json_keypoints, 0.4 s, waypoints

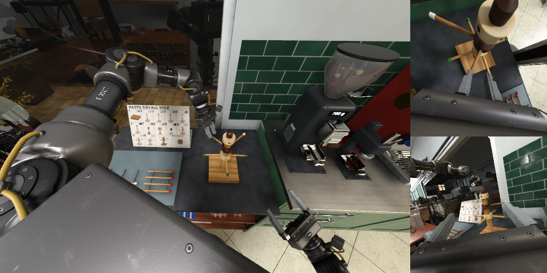R 373 -131 1092, 48 84 24, 87 -50 0, 110. L 566 235 1081, -10 -43 -90, -99 13 5, 28. Base. Camera 119 36 1610, 58 31 -75, 47 -88 0
{"right": {"points": [314.9, -231.8, 1063.2, 316.2, -98.4, 1092.2, 429.1, -162.8, 1092.0]}, "left": {"points": [578.2, 286.1, 1188.3, 542.1, 237.6, 1081.9, 589.4, 231.6, 1079.3]}, "base": [0.0, 0.0, 0.000]}

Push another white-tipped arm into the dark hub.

{"right": {"points": [314.8, -231.1, 1063.4, 316.1, -97.7, 1092.3, 429.0, -162.2, 1092.2]}, "left": {"points": [532.7, 343.2, 1180.6, 512.7, 271.9, 1083.2, 556.1, 289.2, 1073.4]}, "base": [0.0, 0.3, 0.000]}
